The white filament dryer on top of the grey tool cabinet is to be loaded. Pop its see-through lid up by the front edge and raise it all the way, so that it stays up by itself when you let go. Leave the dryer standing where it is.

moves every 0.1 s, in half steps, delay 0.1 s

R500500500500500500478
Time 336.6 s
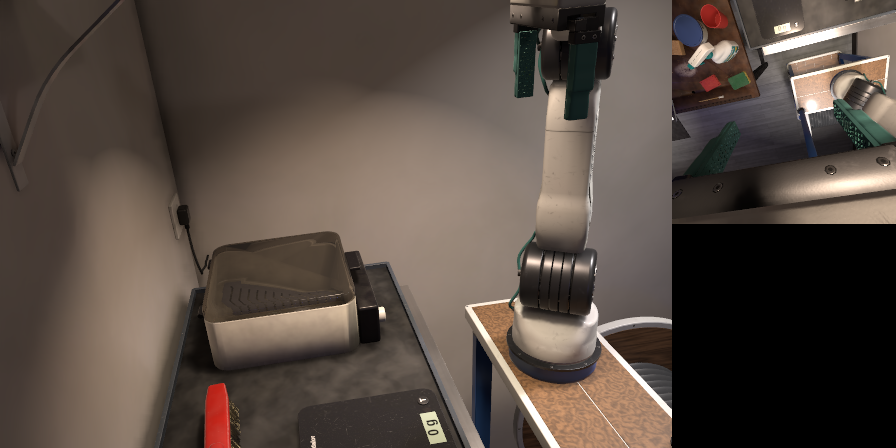C524 R552539400500600500489500599110

R496508511500500503500
R485522526
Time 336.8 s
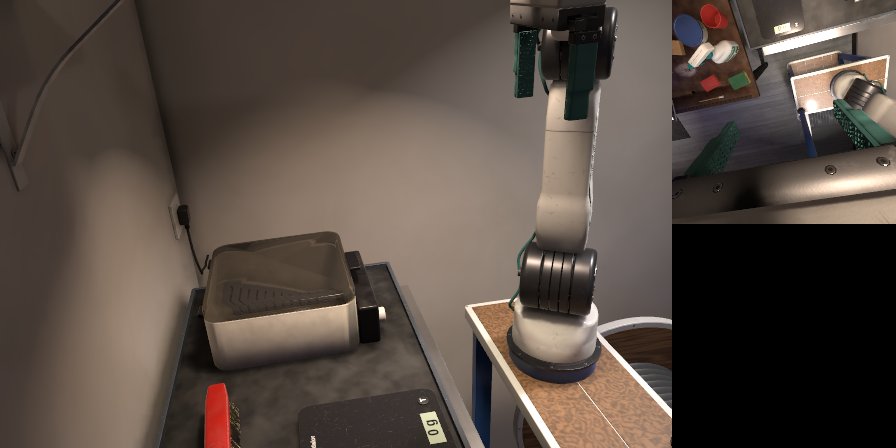C524 R551540400499600500489500599110

R475540547499500506500
R464556562498500511500
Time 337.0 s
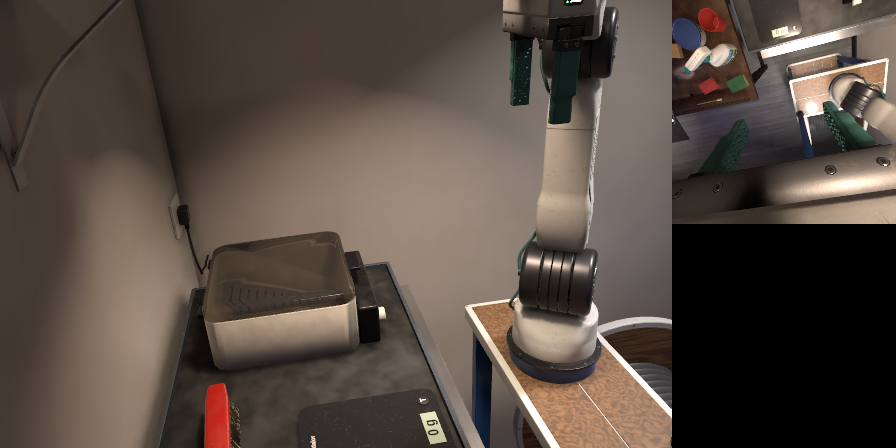C524 R549542404498600499489500599088

R460562573498500514500
R457564573500500513500
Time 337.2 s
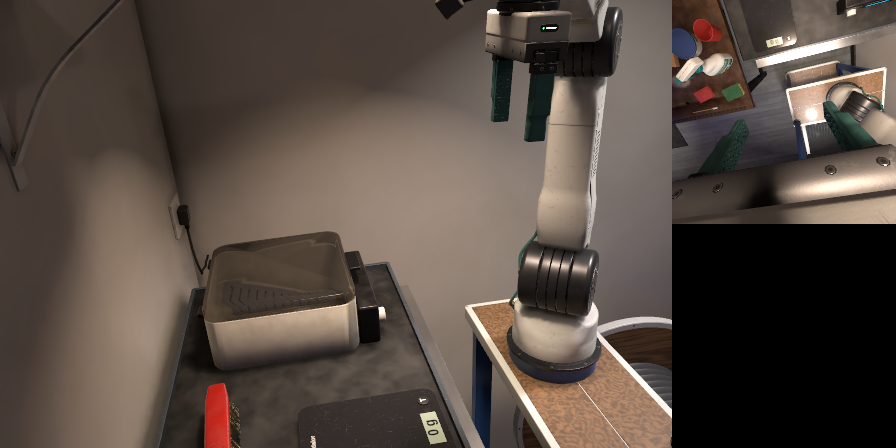C524 R545549411494600498489501599088

R459564571500500513500
R460564573498500514500
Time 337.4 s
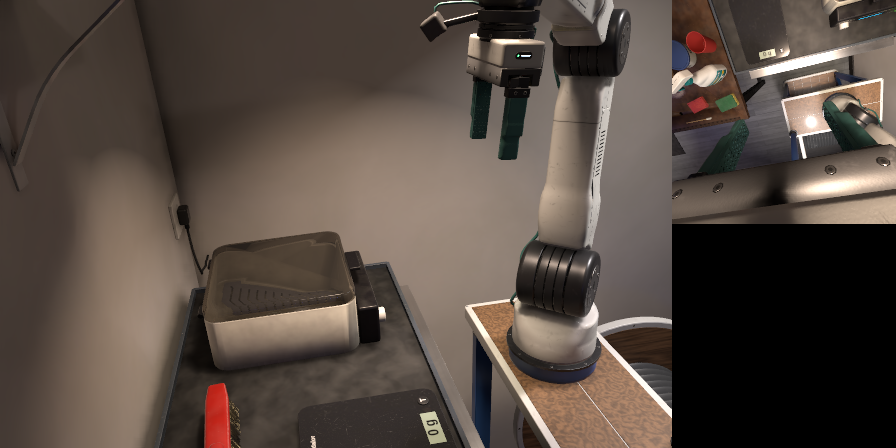C524 R539558421488599498489501599088

R458564574499500516500
R458564574501500514500
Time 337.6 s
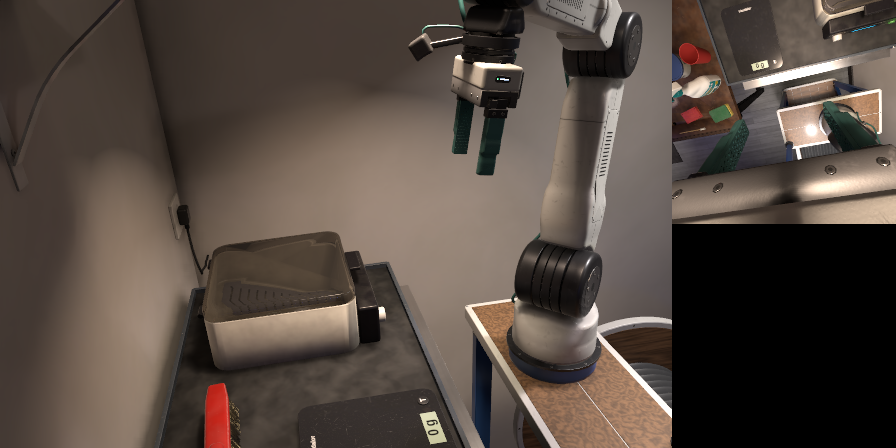C524 R535566430482598497489501599088

R458564574500500513500
R460562573500500513500
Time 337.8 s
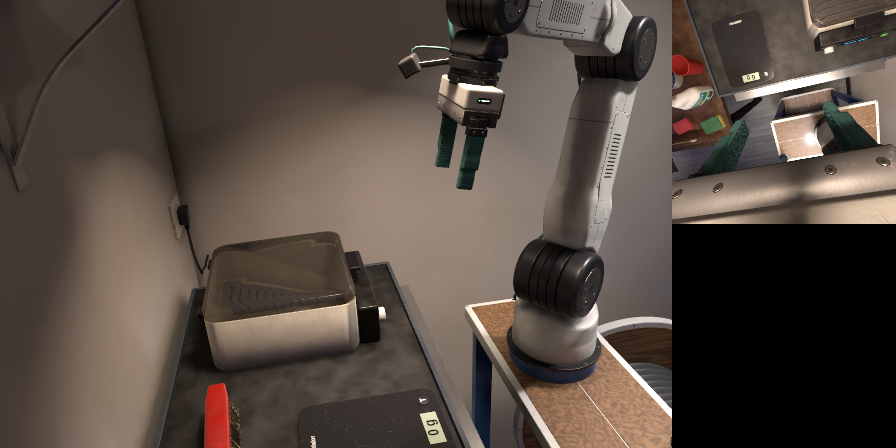C524 R531571436479598497489500599088

R459562571500500513500
R457564573500500513500
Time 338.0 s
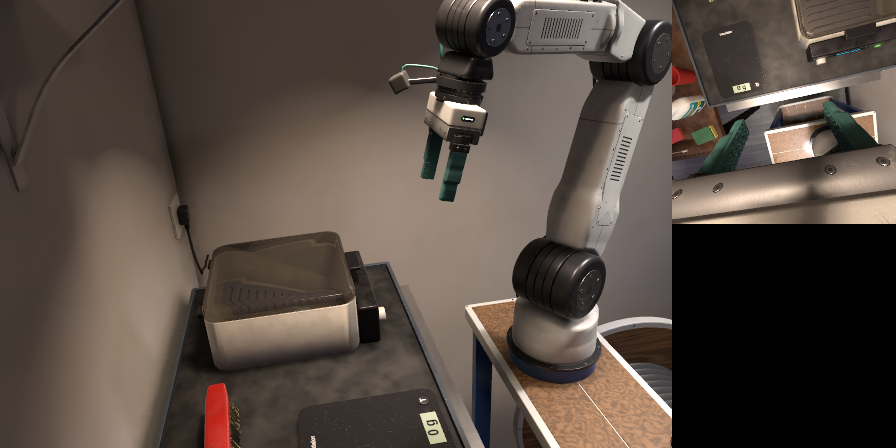C524 R527578444475597497489500599088

R458564574498502514500
R458562574499502516500
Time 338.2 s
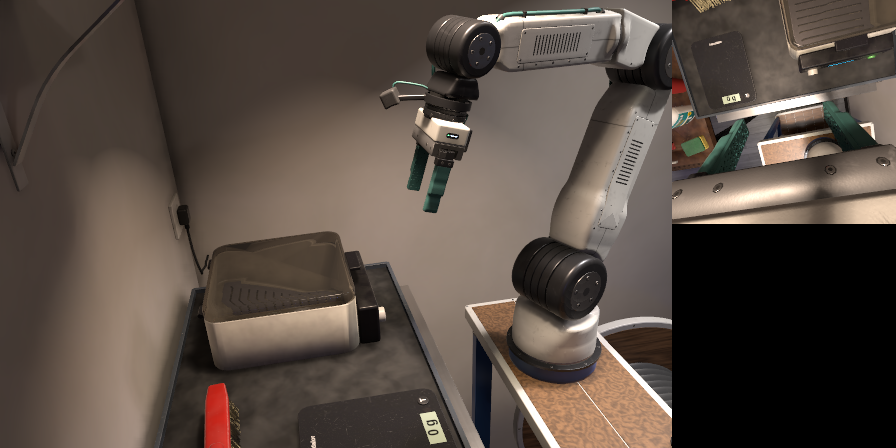C524 R522586452470595496489501599088

R457564573501500514500
R457564573500500513500
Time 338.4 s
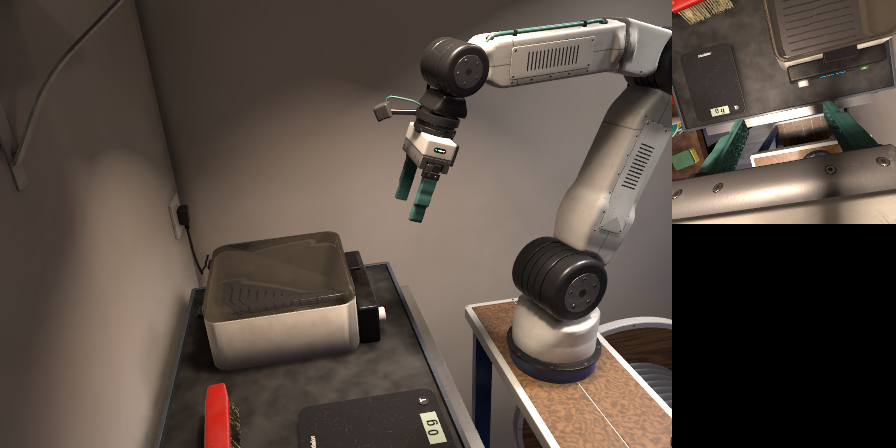C524 R518593460465594496489501599088

R457562573500500513500
R458562574500500513500
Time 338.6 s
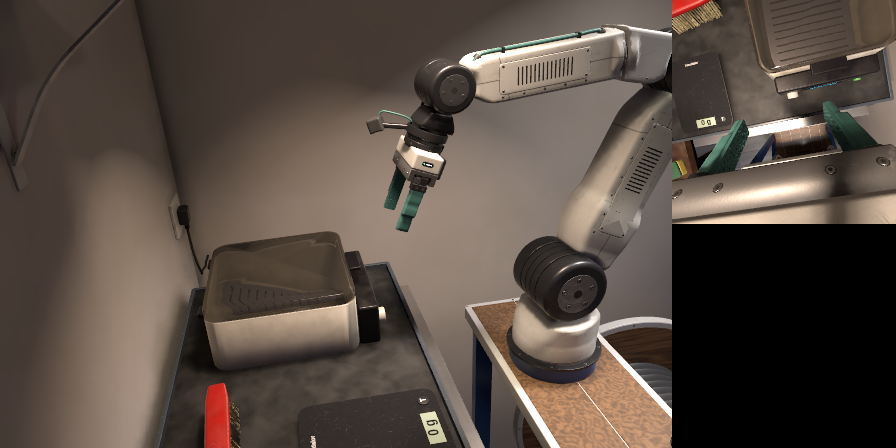C524 R513600468461592495489501599088

R459560571500500513500
R461556565500502513500
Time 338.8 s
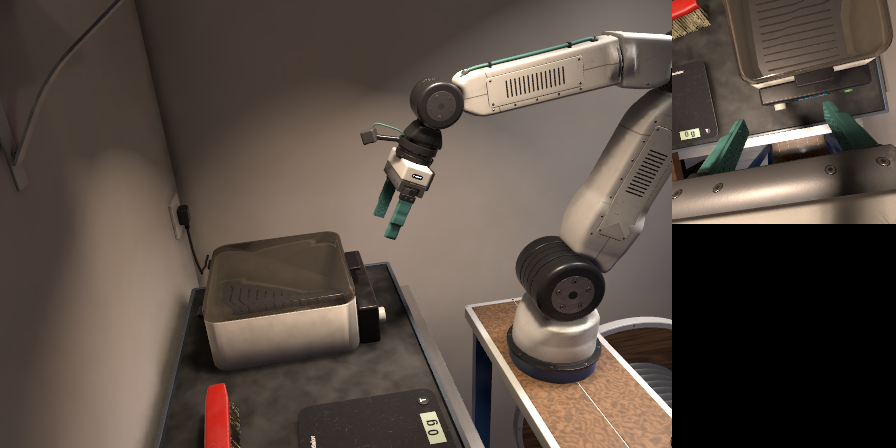C524 R508609478455589494488500599088

R470546553500502510500
R477534540500500507500
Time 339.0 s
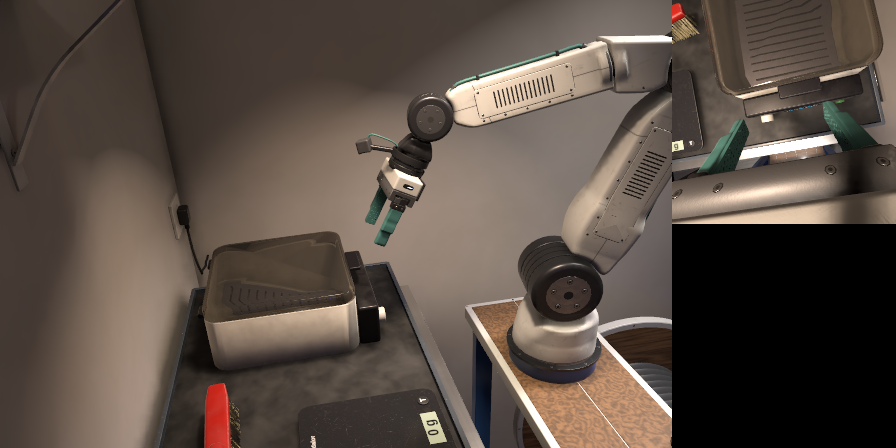C524 R505613483453588494489500599088

R485518524
R493506510
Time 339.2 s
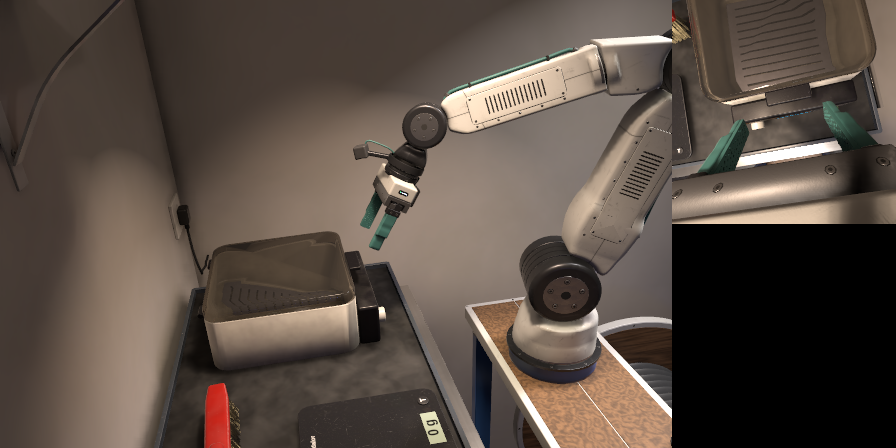C524 R503616487451587494489500599088

hold
R500500500
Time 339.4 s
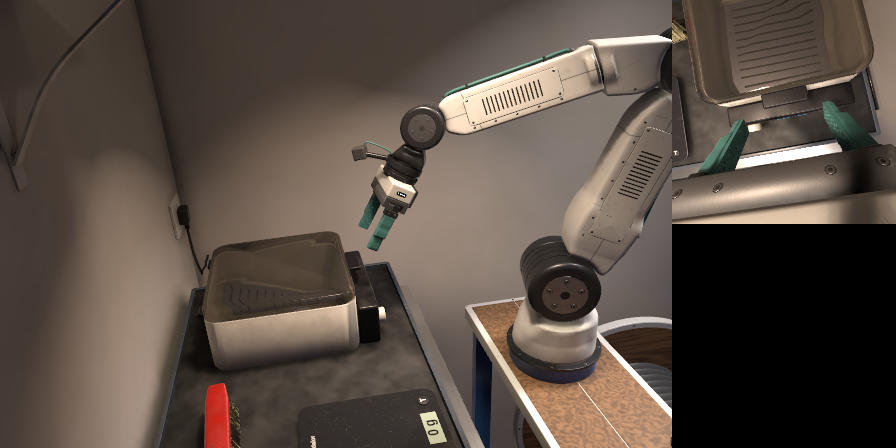C524 R502617488451587494489500599088

hold
R494510499
R482526499
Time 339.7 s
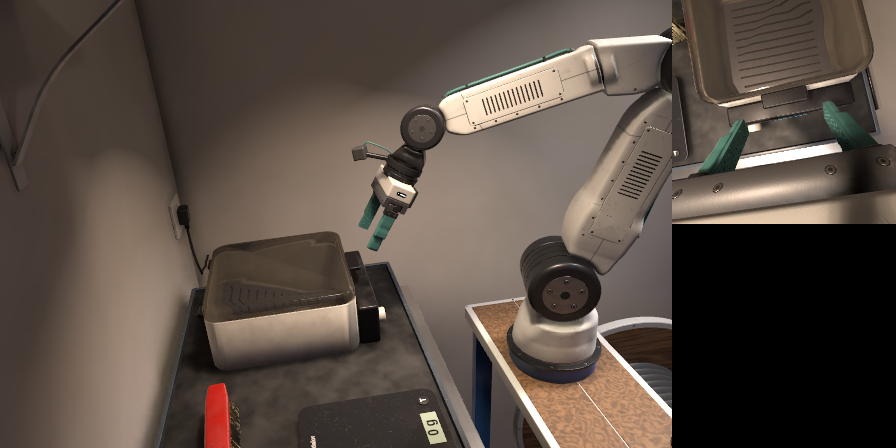C524 R502617487451587495489500599088

R474536499
R476540498
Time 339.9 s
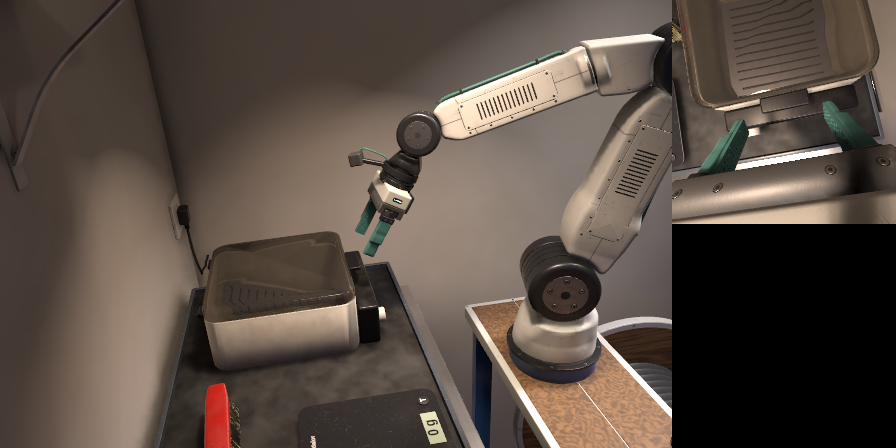C524 R500620487451587495489500599088

R480536497
R482530499
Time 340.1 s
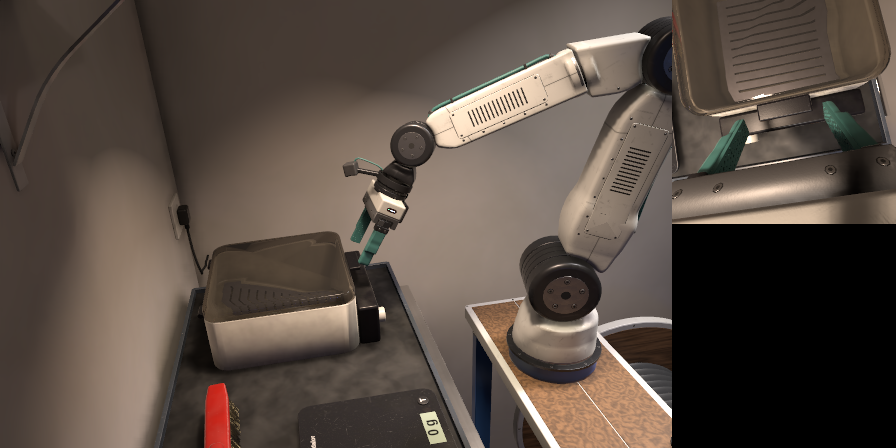C524 R497625487451587495489500599088

R486522498
R490518497
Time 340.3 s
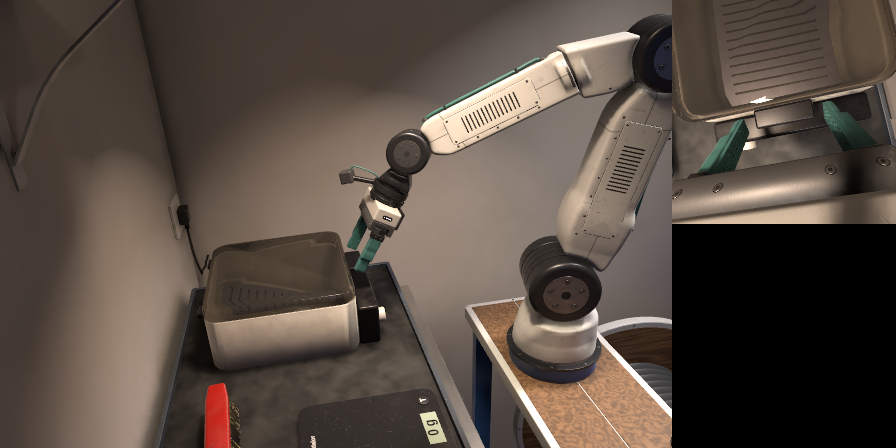C524 R495628487451587495489500599088

R494510499
hold
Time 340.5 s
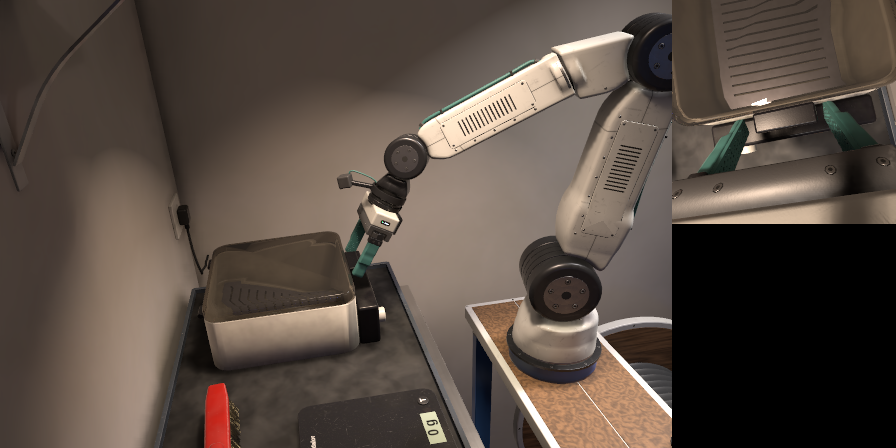C524 R494630487451587495489500599088

hold
R500500500500500500460
R500500500500500500460
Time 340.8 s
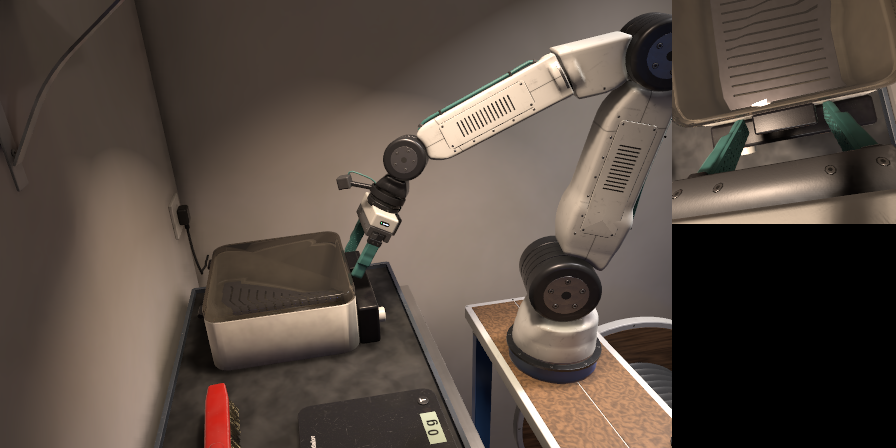C524 R494630487451587495489500599088

R500500500500500500460
R500500500500500500460
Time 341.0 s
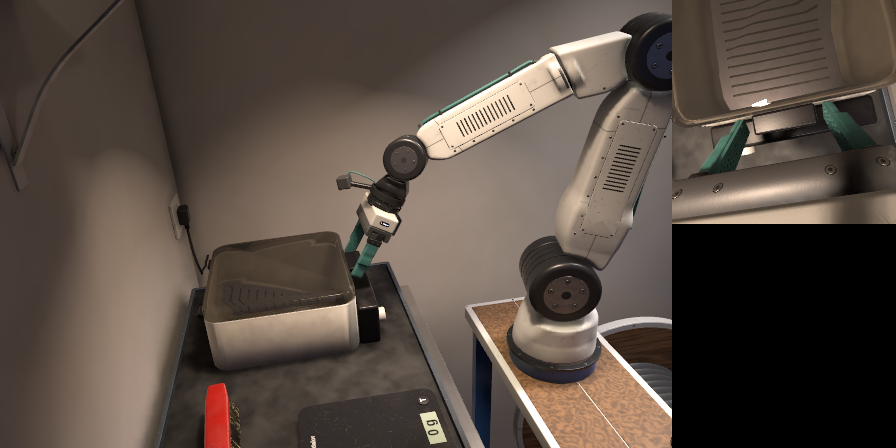C524 R494630487451587495489500599072

R500500500500500500490
R500500500500500500490
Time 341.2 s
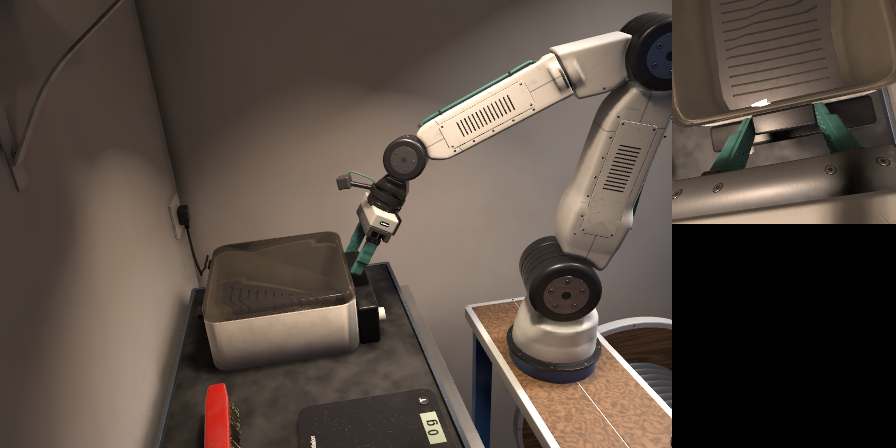C524 R494630487451587495489500599070

R500500500500500500490
hold
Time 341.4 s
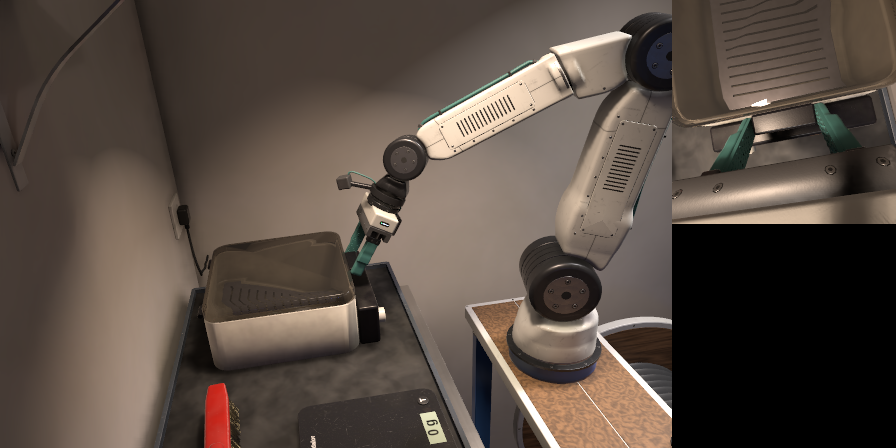C524 R494630487451587495489500599070

hold
hold
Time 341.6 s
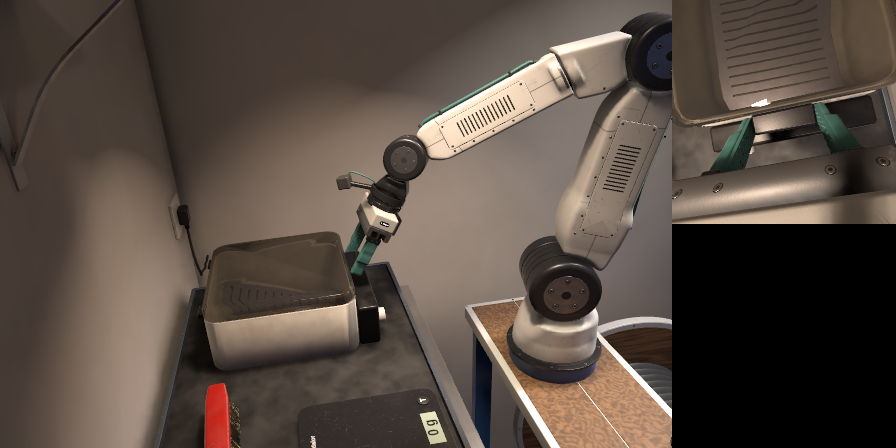C524 R494630487451587495489500599070

hold
hold
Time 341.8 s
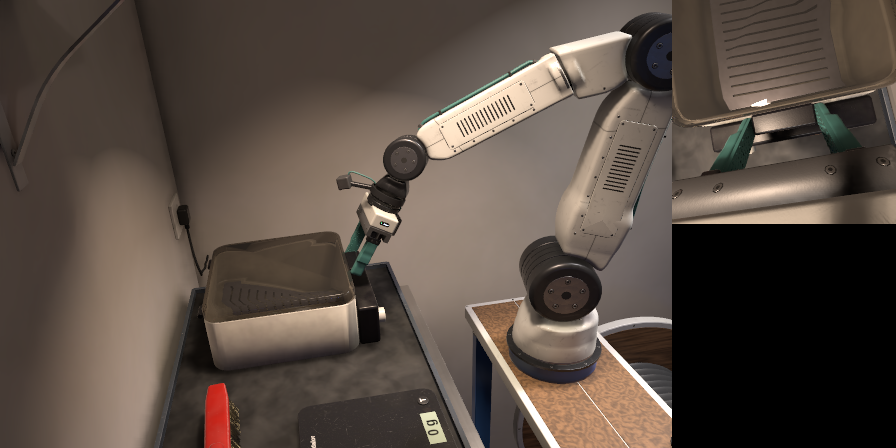C524 R494630487451587495489500599070

hold
hold
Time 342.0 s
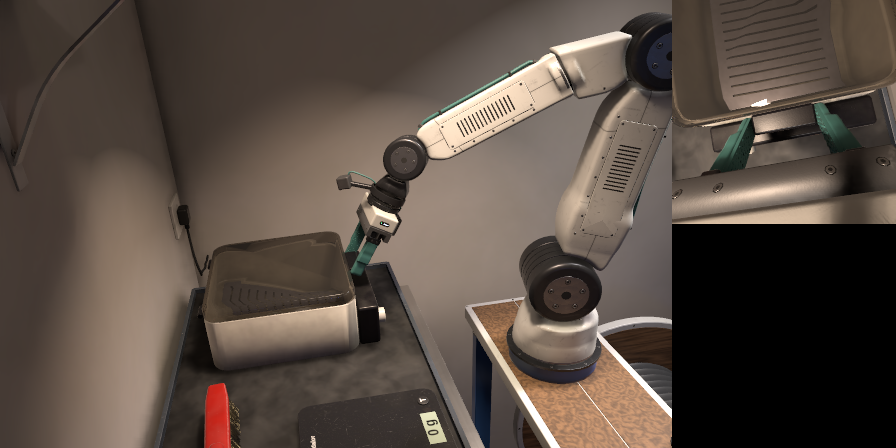C524 R494630487451587495489500599070

R500498500
R500484500
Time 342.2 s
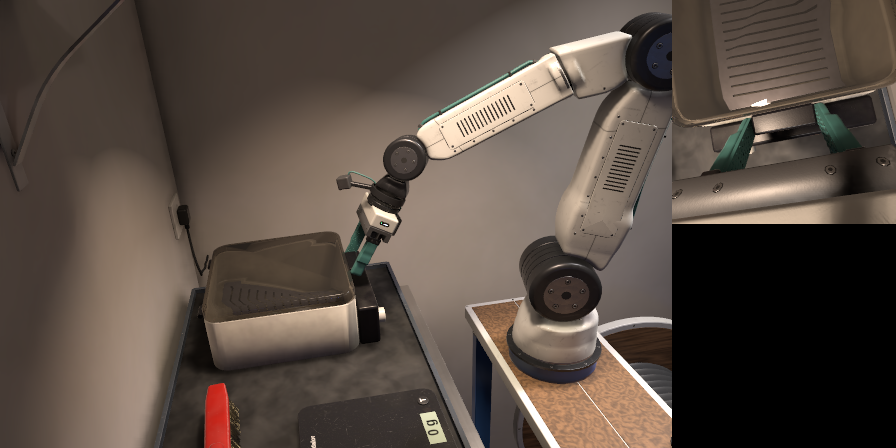C524 R494630487451587495489500599070

R497466500
R494446499
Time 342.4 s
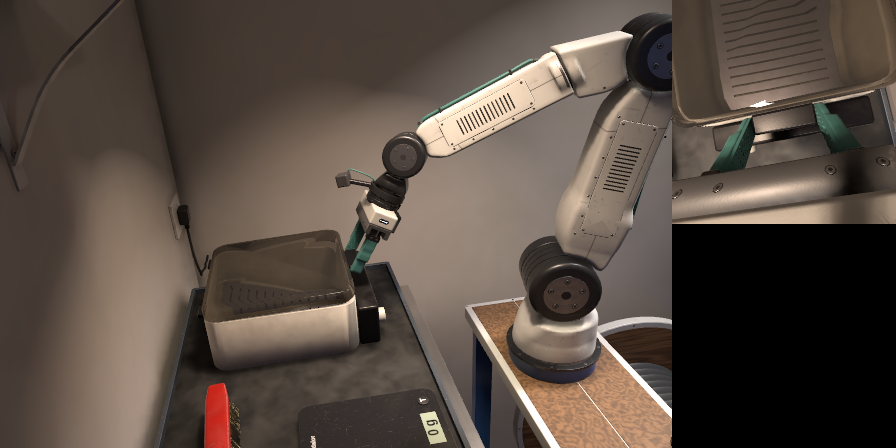C524 R494628487451587495489500599070

R489432498
R480416497
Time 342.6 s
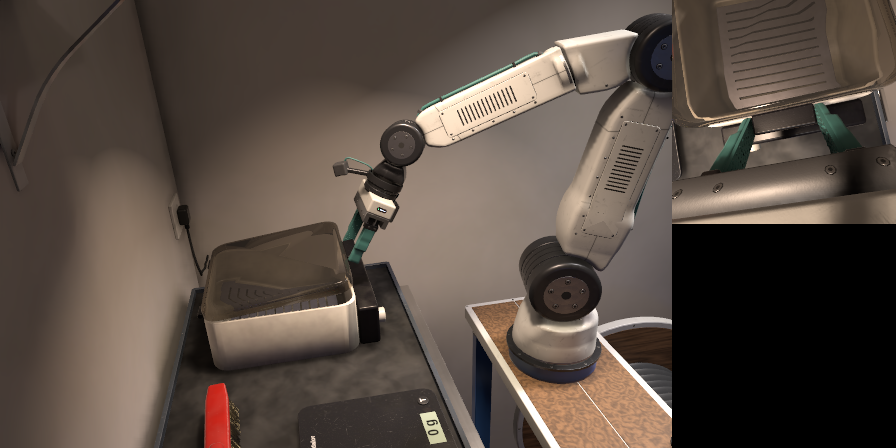C524 R493621487452587495489500599070

R472406496
R462404496
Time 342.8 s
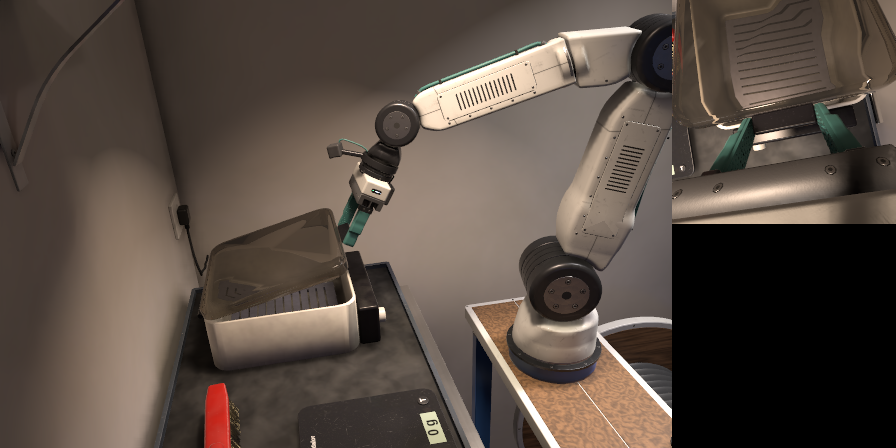C524 R491611487452588495489500599070

R454406495
R448410494
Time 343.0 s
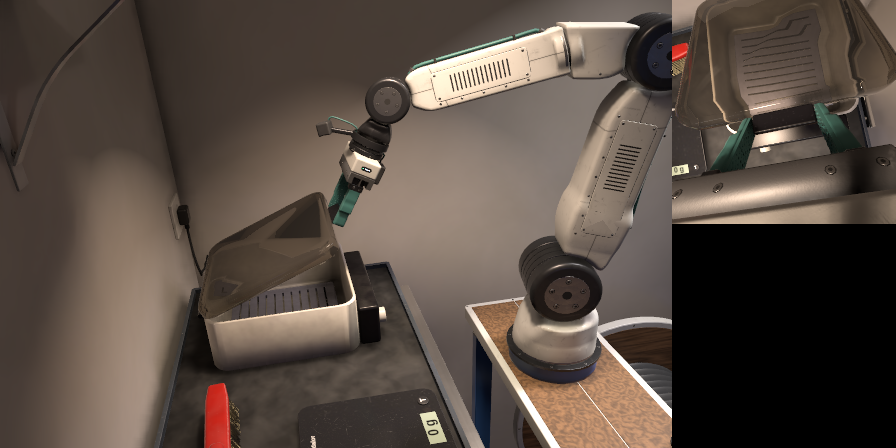C524 R487601486452588495489500599070

R441416495
R432420494
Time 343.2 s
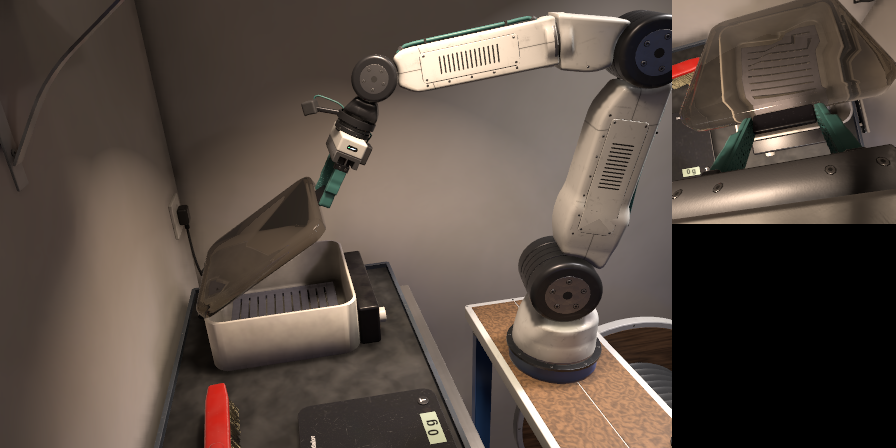C524 R481591485452588495489500599070

R427424493
R421432492
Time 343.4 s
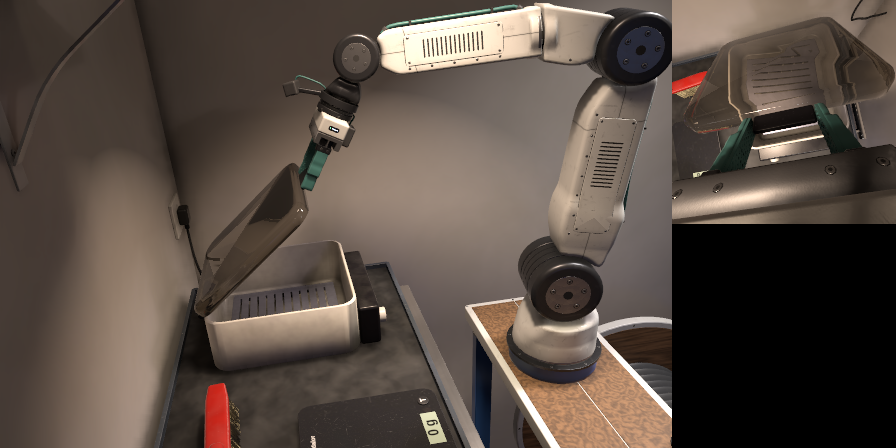C524 R474582485452587494489500599070

R416438491
R411444492
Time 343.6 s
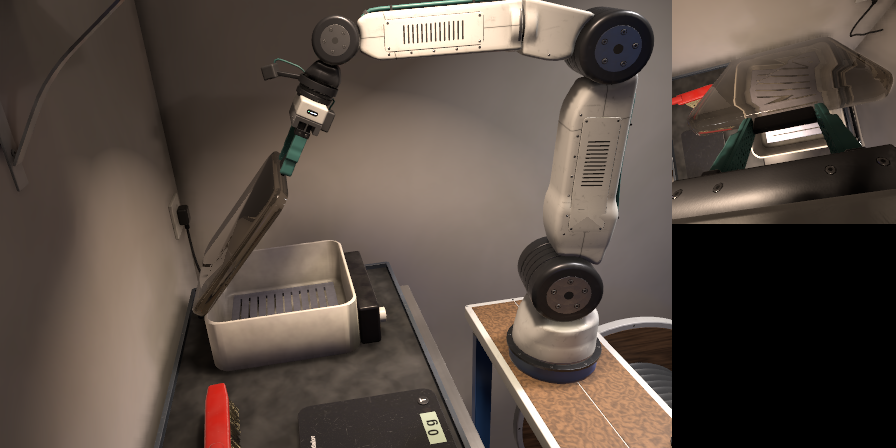C524 R466575484452587495489500599070

R407452490
R404460490
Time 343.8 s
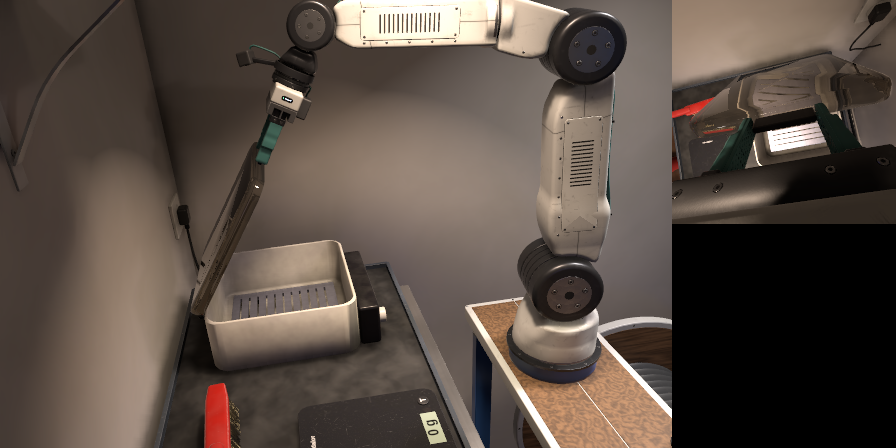C524 R456568483452587494489500599070

R402466489
R397474490
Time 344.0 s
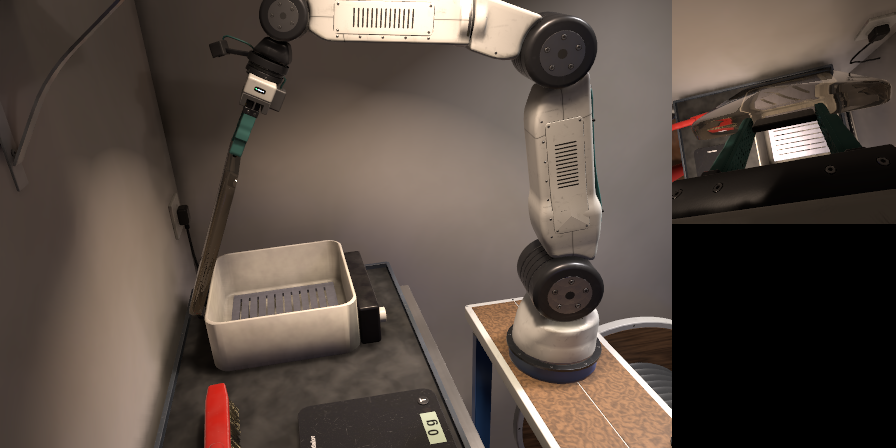C524 R443563481452587495489500599070

R394482490
R394490490
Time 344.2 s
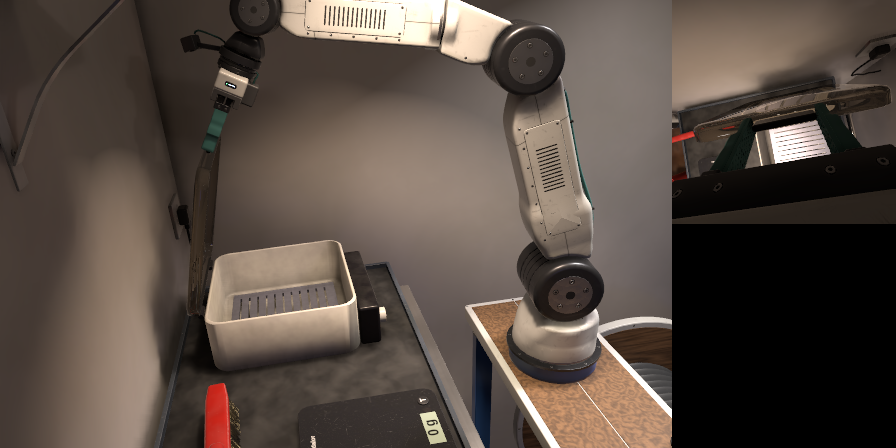C524 R434561480452587494489500599070

R397498490
R410504491
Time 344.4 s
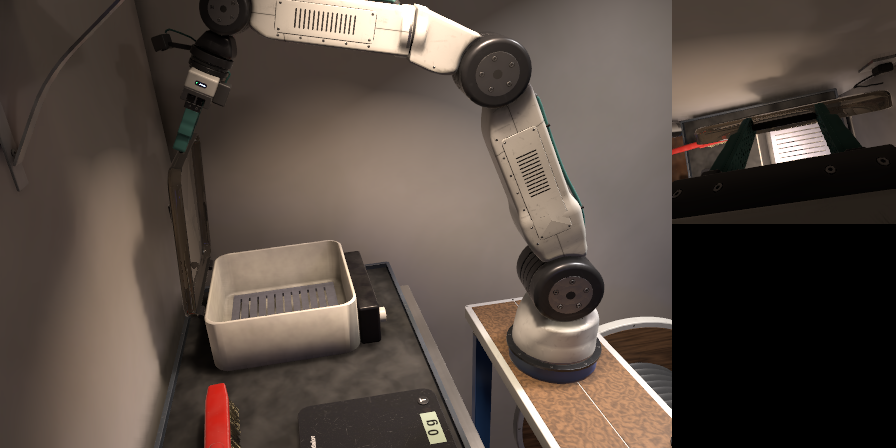C524 R423560479452587494489500599070

R424508492
R444510495
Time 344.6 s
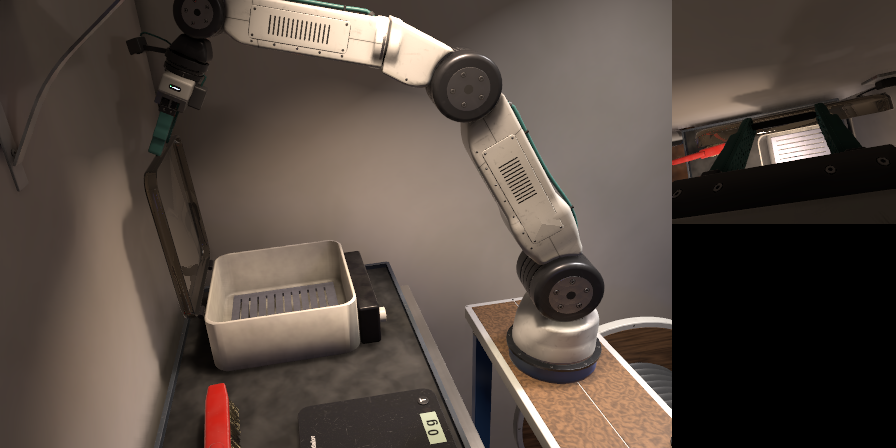C524 R412561478452587494489500599070

R460508497
R479506499
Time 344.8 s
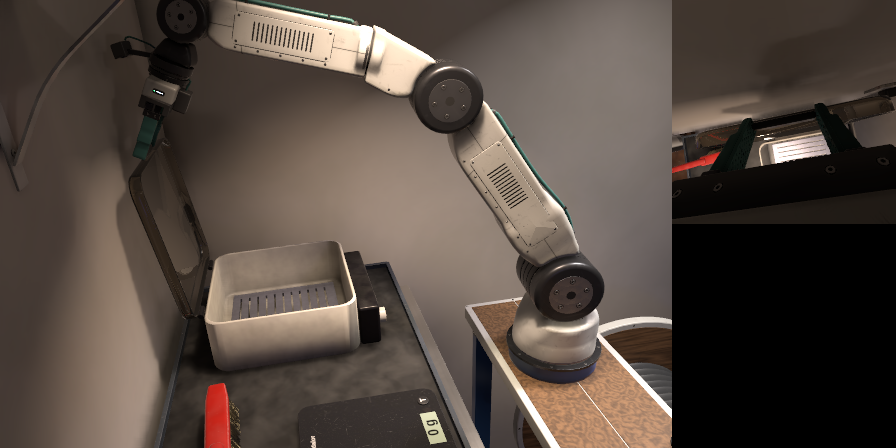C524 R408562477451587494489500599070

hold
hold
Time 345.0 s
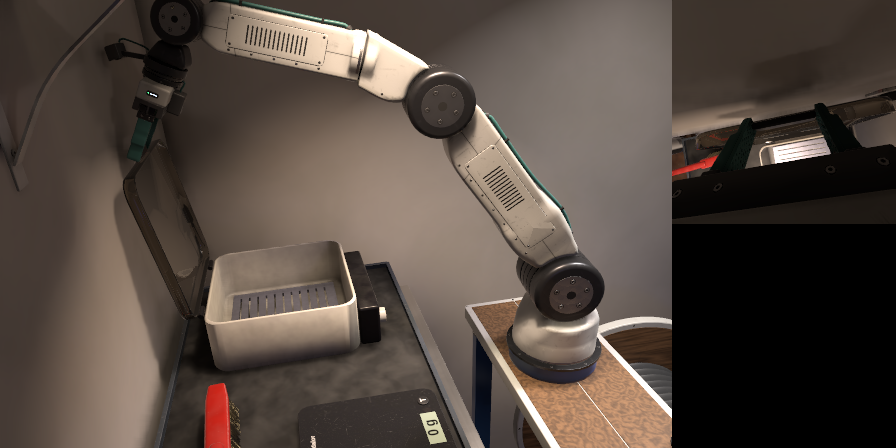C524 R407562477451587495489500599070

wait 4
R498502501500500503518
hold
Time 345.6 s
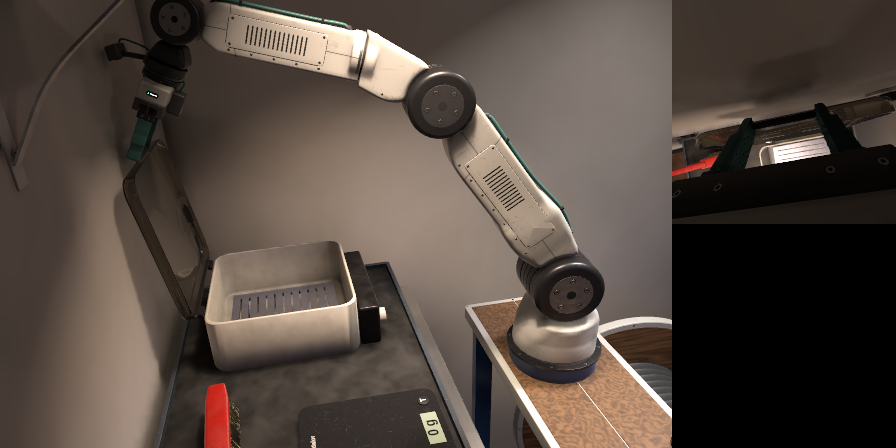C524 R407562477451587495489500599070

hold
hold
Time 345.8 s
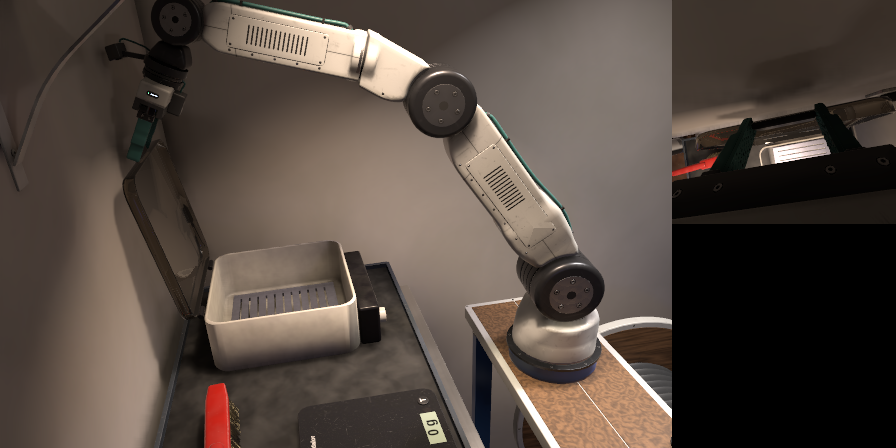C524 R407562477451587494489500599083

hold
R500498500
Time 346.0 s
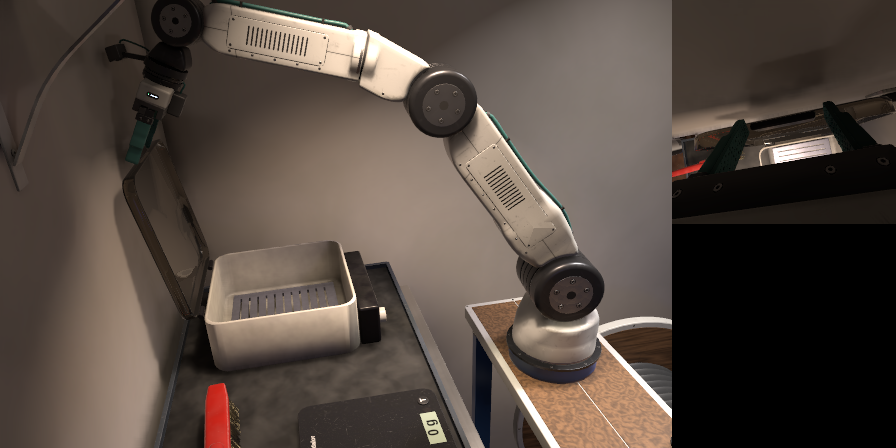C524 R407562477450587494489500599088

R500498500
R517492502
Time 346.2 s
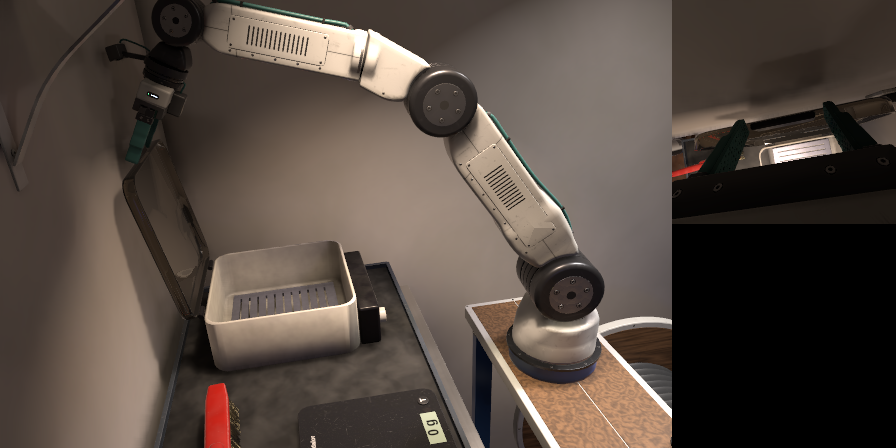C524 R407562477450587494489500599088

R541482504
R568470506
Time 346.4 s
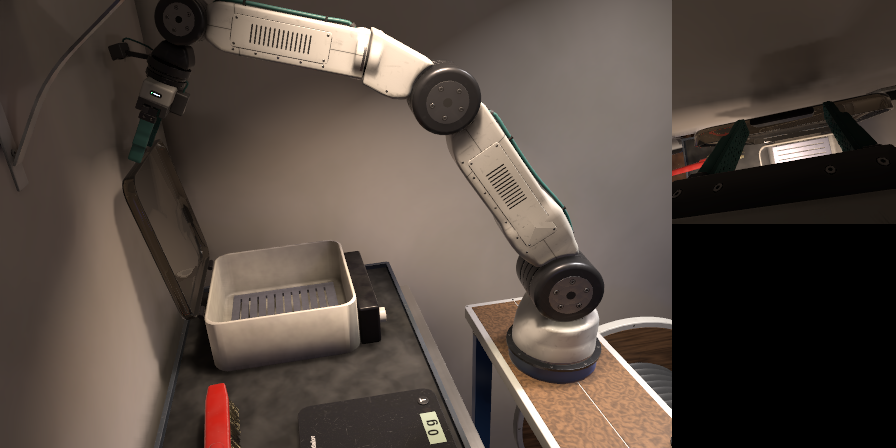C524 R411560478450586494489500599088

R586468510
R593468510
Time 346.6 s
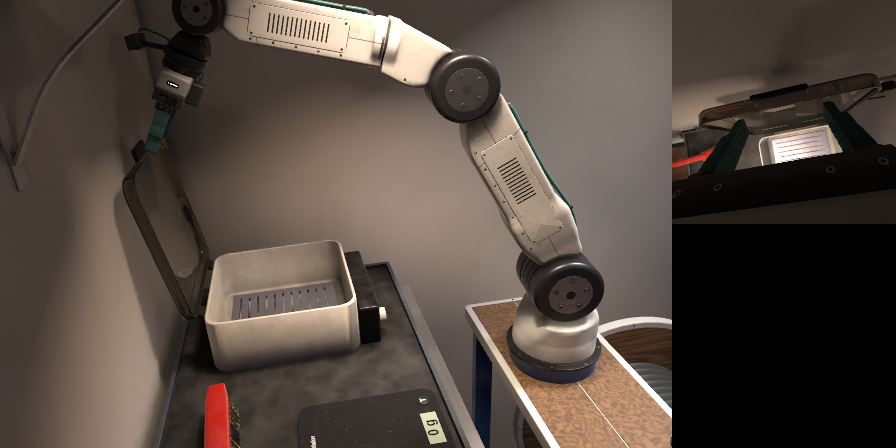C524 R418558478450586494489500599088

R587478509
R558488506
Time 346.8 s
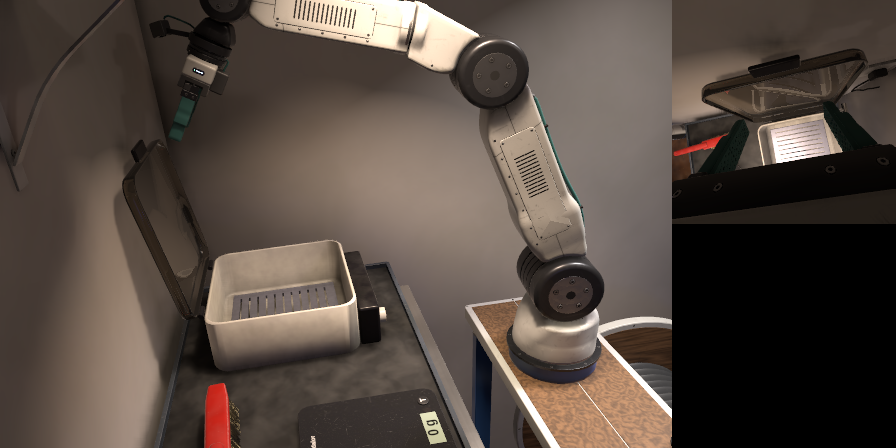C524 R430554480450586494489500599088

R522494503
hold
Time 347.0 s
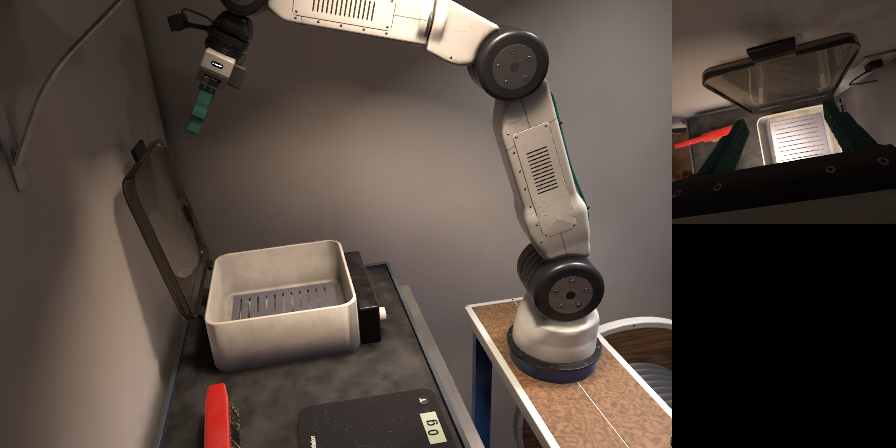C524 R433553480450586494489500599088

hold
hold
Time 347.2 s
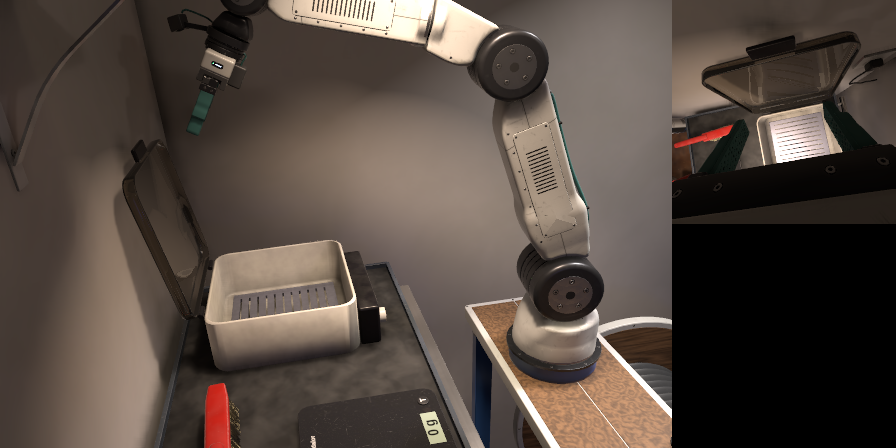C524 R433553480450586494489500599088

hold
hold
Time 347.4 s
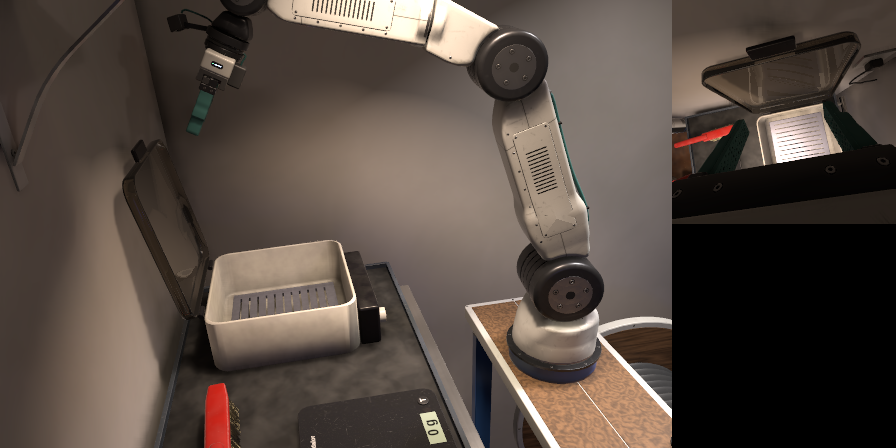C524 R433553480450587494489500599088

hold
hold
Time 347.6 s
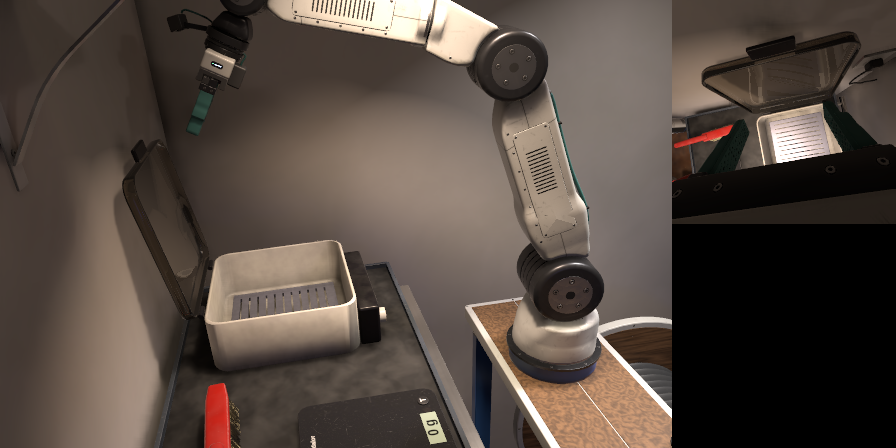C524 R433553480450587494489500599088

hold
hold
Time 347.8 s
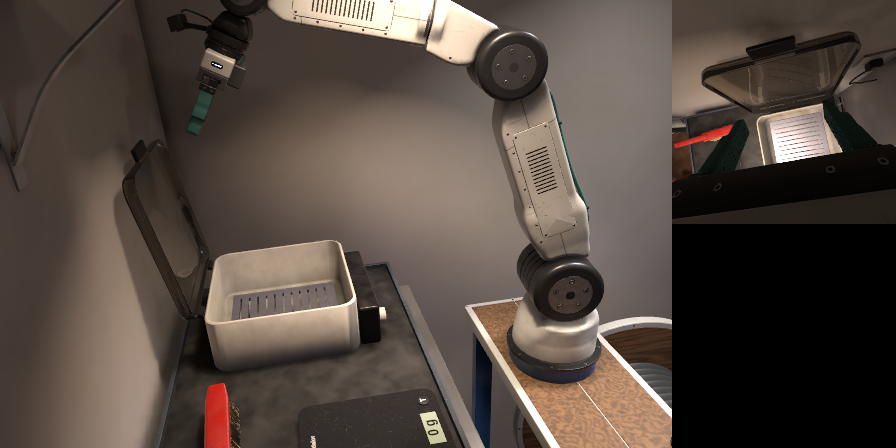C524 R433553480450587494489500599088

done
